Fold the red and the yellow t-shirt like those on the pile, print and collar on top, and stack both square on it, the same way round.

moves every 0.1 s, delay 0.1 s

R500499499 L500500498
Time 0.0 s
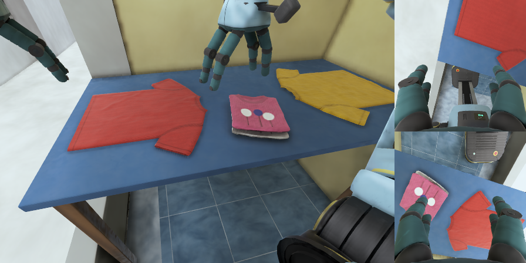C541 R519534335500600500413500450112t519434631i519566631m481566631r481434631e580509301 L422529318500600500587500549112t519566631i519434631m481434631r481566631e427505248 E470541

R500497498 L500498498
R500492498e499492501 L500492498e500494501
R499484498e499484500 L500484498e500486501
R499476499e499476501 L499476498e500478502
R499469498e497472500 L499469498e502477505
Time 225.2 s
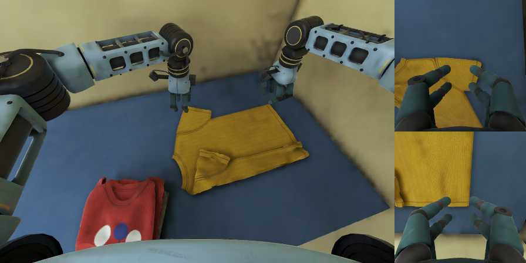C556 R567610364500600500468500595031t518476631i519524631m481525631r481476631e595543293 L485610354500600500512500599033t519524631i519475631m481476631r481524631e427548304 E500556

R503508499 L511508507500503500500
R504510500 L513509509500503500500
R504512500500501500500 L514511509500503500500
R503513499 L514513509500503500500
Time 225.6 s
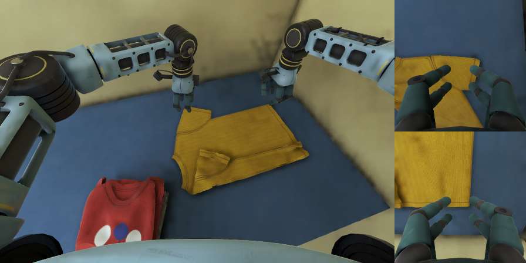C556 R568612364500600500469500595031t518476631i519524631m481525631r481476631e595544293 L488612356500600500514500599033t519524631i519475631m481476631r481524631e432549305 E500556

R502513499501501499500 L512514508501503500500
R502514499 L510515508501503499500
R502515500 L507515506501503499500
R502515500500501500500 L505515505
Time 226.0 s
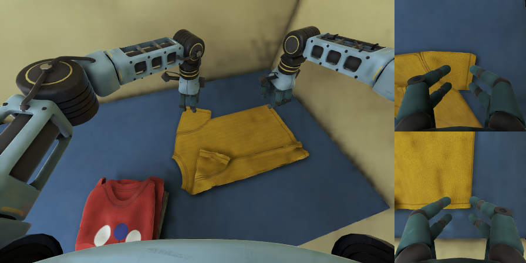C556 R569617365500600500470500595031t518476631i519524631m481525631r481476631e594546293 L493617360500600500518500598033t519524631i519475631m481476631r481524631e440552305 E500556

R501514500 L503515503
R500514499 L502514502500501500500
R499512499 L500512501
R499510499 L500510500
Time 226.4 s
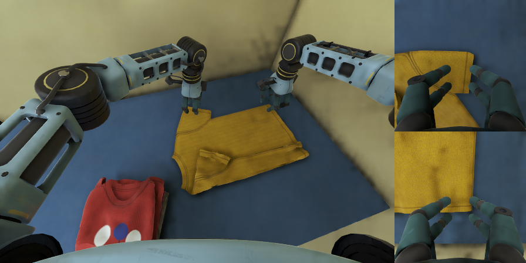C556 R570622365500600500471500596031t518476631i519524631m481525631r481476631e594548294 L494622361500600500520500598033t519524631i519475631m481476631r481524631e444555304 E500556

R499506499
hold
L499500499
hold
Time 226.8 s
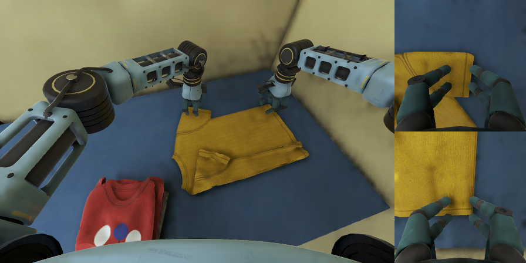C556 R570625365500600500471500596031t518476631i519524631m481525631r481476631e593550294 L495625362500600500520500598033t519524631i519475631m481476631r481524631e445556304 E500556

hold
L499500498
R499502499 L499502498
R499505498 L498505497
R499508498 L497508497
R499508498 L497509496
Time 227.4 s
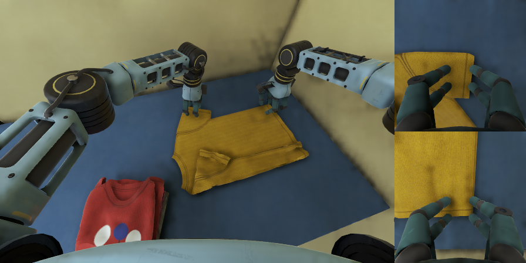C556 R570626365500600500471500596031t518476631i519524631m481525631r481476631e593550294 L495626362500600500520500598033t519524631i519475631m481476631r481524631e445557304 E500556

R499509498 L497509496
R499508498 L497509496
R499506498 L498507497
R499505498 L498506497
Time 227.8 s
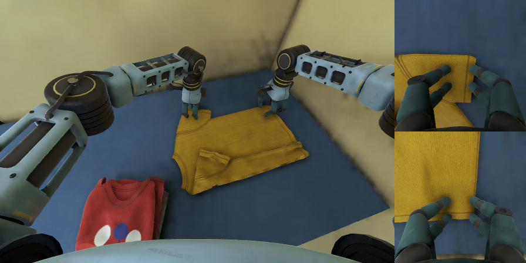C556 R570629365500600500471500596031t518476631i519524631m481524631r481476631e593552295 L494629361500600500520500598032t519524631i519476631m481476631r481524631e445558304 E500556

R499503499 L498504498i500500501
Lt500498500i500503500m500503500r500497500
R499502500 L499503499t500494498i500508498m500508498r500491498
Lt500493498i500510497m500510497r500489497
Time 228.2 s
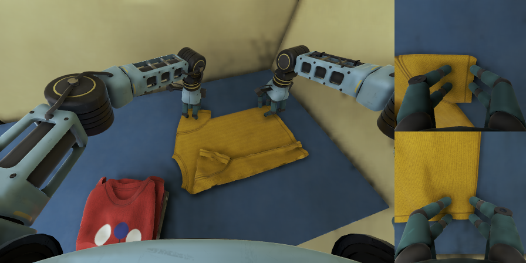C556 R570629365500600500471500596031t518477631i519524631m481524631r481477631e592552296 L494629361500600500520500598031t519524631i519477631m481478630r481524631e444558305 E500556

Rt500498501m500499500r500498501 L499502499i500507498m500507498r500492498
R499502499 Lt500498500i500502500m500502500r500498500
L499501498t500500501i500499501m500499501r500501501
Li500498502m500498502r500503502
Lt500501501i500498501m500498501
Rm500501500 Lt500501501i500498501m500498501
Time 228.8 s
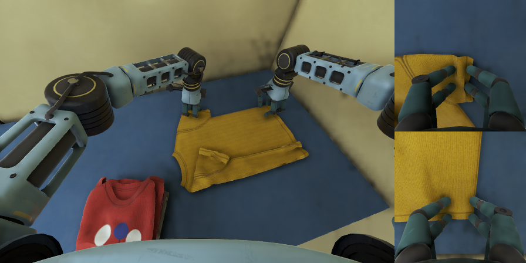C556 R570629365500600500471500596031t518476631i519524631m481524631r481476631e592552295 L494629361500600500520500598019t519519630i519484630m481484630r481517629e444558304 E500556

Rt500505500i500496500m500495500r500504500 Lt500498500i500502499m500503499r500497499
R500502497 L499502498t500488497i500516494m500516494r500483494
R500502496t500505500r500505500 L498502496t500479491i500530484m500530484r500469484
R500502496t500505500i500496500m500495500r500504500 L498501495t500476487i500534478m500534478r500466478
R500502496t500505500i500496500m500495500r500504500 L498500495t500480489i500528481m500531479r500469479
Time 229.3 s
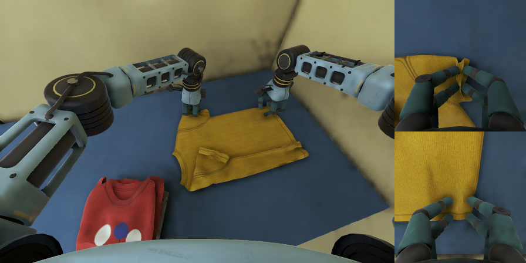C556 R570629365500600500471500596024t518480631i519520631m481520631r481479631e593552295 L494629361500600500520500598000t519510627i519494626m481492627r481508627e444559304 E500556

R500502495t500505500r500504500 L499501495
R501501495t500505500i500496500m500495500r500504500 L498502495
R501501495t500504500i500496500m500496500r500504500 L498502495
R501502495t500504500m500496500r500503500 L498502495
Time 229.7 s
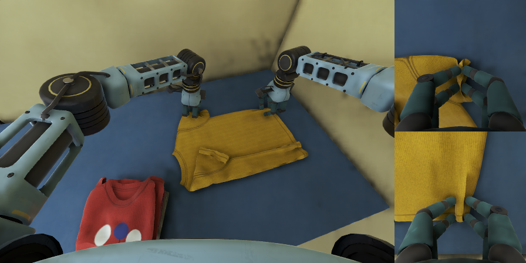C556 R570629363500600500471500596014t518486631i519516631m481515631r481484630e594552294 L494629359500600500520500598000t519510627i519494626m481492627r481508628e442558305 E500556

R501502495t500504500i500496500m500496500r500503500 L498502495
R501501495t500504500i500496500m500495500r500503501 L498502495
R501501495t500504500i500496500r500503501 L498502495
R500502496t500504500i500495500m500495500r500503501 L499502495
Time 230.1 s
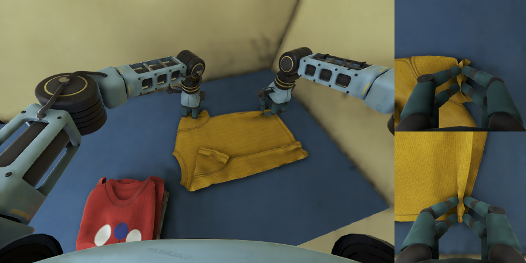C556 R571629362500600500471500596006t518491631i519513631m481511631r481488630e596551293 L493629358500600500520500598000t519510627i519494626m481492627r481508628e441558305 E500556

R500502497t500504500i500495500m500494500r500504500
Rt500504500i500495500r500505500 L499502497
R500502498t500505500i500494499m500493499r500505500
Rt500501500i500498499m500498499r500506500 L499502498
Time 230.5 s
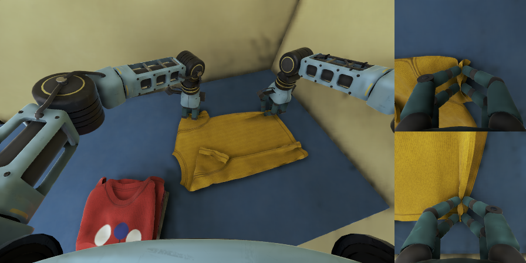C556 R571629362500600500471500596002t518494632i519511632m481509632r481490632e597551293 L493629357500600500520500598000t519510627i519494626m481492627r481508628e440558305 E500556

Rt500502499i500496498m500496498r500503499
Rt500514493i500479490m500478489r500520490
Rt500523486i500465478m500464477r500533478
Rt500529480i500457467m500457465r500541467
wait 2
R500501498 L500496497
R500499498 L500490496500499500500
R500497497 L501483495500497500500
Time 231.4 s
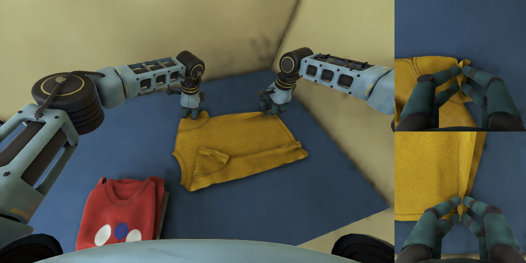C556 R571629361500600500471500596000t518495631i519511632m481508632r481492632e597551293 L493629357500600500520500598000t519510627i519494626m481492627r481508628e439558305 E500556

R500495497501499500500 L501478493500496500500
R500493496 L501476491501495500500
R501491495502500501500 L502476488501494500500
R501491494 L502476486501492500500
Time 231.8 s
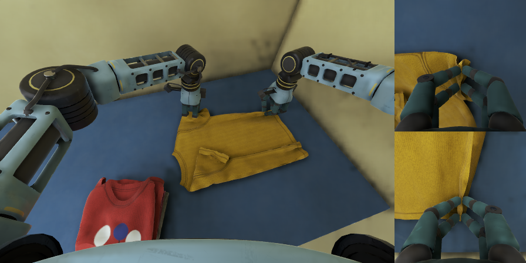C556 R571627360500600501470499595000t518495631i519511632m481508632r481492632e598550291 L494622355500600501516499599000t519510627i519494626m481492628r481508628e436553305 E500556

R501491494502500501500 L503476484500491500500
R501492493502500501500 L504477482501490501500
R502493492503500501500 L505478479501489501500
R502493490503500501500 L507480474502486500500
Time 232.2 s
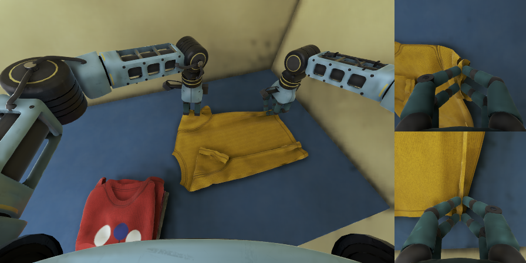C556 R572625359499600503470497595000t518495631i519511632m481508632r481492632e601549289 L495615350500600502507498600000t519510627i519494626m481492628r481508628e433550305 E500556

R503493488504500501500 L508481468502484500500
R504493487505500501500 L510482463503481500500r500469478
R504494485506501502500 L511485460504480500500
R504496485507501502500 L511490460504479500500
